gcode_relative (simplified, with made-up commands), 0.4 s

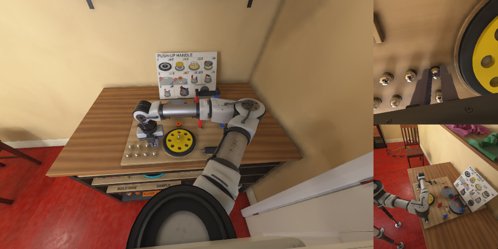R 603 130 34, 0 0 -100, 8 -100 0, 16. Base. Head -4 49. Camera 248 -6 575, 66 -5 -75, -7 -100 0

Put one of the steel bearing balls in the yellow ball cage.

G91 G1 X4.2 Y-41.3 Z43.2 A0.0 B0.0 C0.0 S0.2
